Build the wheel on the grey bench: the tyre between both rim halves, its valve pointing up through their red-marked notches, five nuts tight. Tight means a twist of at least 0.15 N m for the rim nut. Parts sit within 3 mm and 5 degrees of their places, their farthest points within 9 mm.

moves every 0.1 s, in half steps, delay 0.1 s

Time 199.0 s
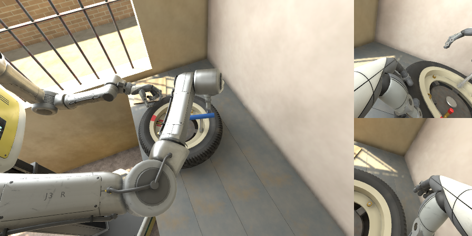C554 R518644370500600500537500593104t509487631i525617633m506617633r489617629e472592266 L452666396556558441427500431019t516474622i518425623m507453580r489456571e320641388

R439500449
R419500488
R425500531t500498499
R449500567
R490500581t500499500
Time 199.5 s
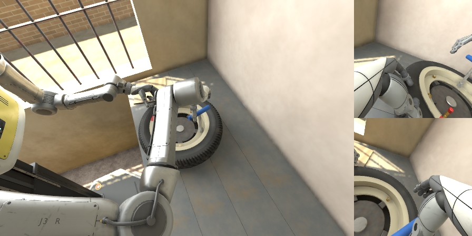C554 R501644373500600500537500593104t508485630i525617633m506617633r489617629e469599262 L452666396556559441427500431018t516473622i518425623m507453580r489456571e320641388

R534498572
R564498543
R579498502
R569496460t500502501
R544496426
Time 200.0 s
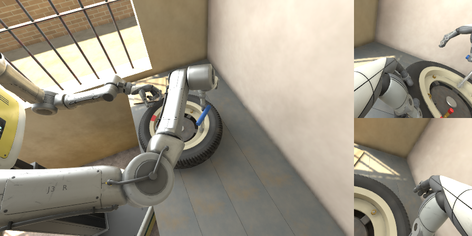C554 R518644375500600499537500593104t508486631i525617633m506617633r489617629e471592274 L452666396556558441427500431019t516474622i518425623m507453580r489456571e320641388

R502498418
R458500428
R429500462e491522440
R418500503t500498499
R432500532
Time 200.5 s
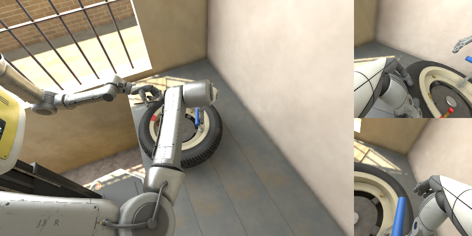C554 R506644364501600500537499593104t508486631i525617633m506617633r489617629e470597257 L452666396556559441427500431018t516473622i518425623m507453580r489456571e320641388

R456500544
R480500536t500499499
R494498516
hold
Rt500501500
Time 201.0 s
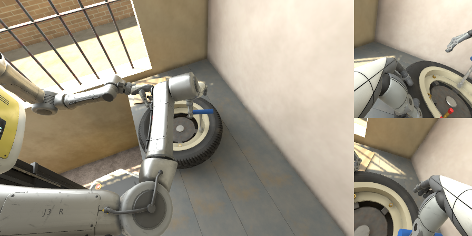C554 R500644371500600500537500593104t508485630i525617633m506617633r489617629e469599263 L452666396556558441427500431018t516474622i518425623m507453580r489456571e320641388

R499500499t500501501
hold
R505500515
R517500543
R533498555
